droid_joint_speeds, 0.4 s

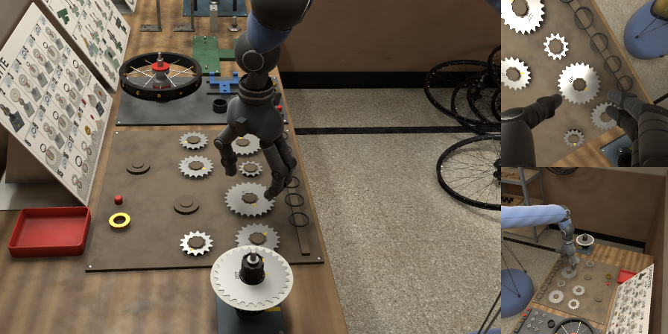R joints -11 117 2 116 -68 20 23, 555 -622 83, 0 2 -100, -18 98 2, 78, tips 0 -51 177, 15 49 178, -15 50 178. Torso joints 586. Base. Camera 1137 -88 728, -58 -53 -62, -70 71 4

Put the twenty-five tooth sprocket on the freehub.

[0.02, -0.11, -0.13, 0.02, 0.05, -0.15, 0.02, 0.49, 0.000, 0.000, 0.000, 0.000, 0.000, 0.000, 0.000, 0.000, 0.000, -0.001, 0.000, 0.000, 0.000]
